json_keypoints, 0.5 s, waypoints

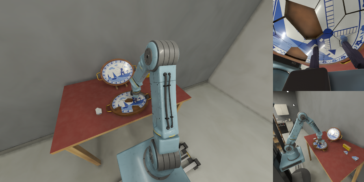R 475 -44 38, 0 0 -100, 78 -62 1, 58. Base. Camera 15 152 626, 66 -29 -69, -40 -92 0
{"arm": {"points": [474.6, -43.5, 158.4, 444.5, -19.5, 38.1, 505.8, -68.2, 38.6]}, "base": [0.0, 0.0, 0.000]}

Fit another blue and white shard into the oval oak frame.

{"arm": {"points": [483.9, -45.5, 174.2, 452.0, -19.3, 54.1, 516.5, -72.0, 54.4]}, "base": [0.0, 0.4, 0.000]}
